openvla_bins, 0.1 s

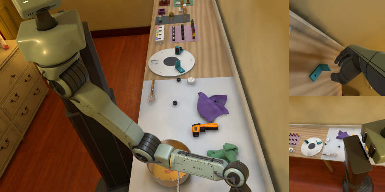R 347 515 797, -24 89 38, 70 44 -57, 38, tips 19 28 148, 27 85 150, 5 85 150, -16 85 146. Base. Camera 1074, -14 -70 -70

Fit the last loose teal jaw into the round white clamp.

128 128 128 128 128 128 84 128 128 128 128 128 128 128 128 128 128 128 128 128 128 128
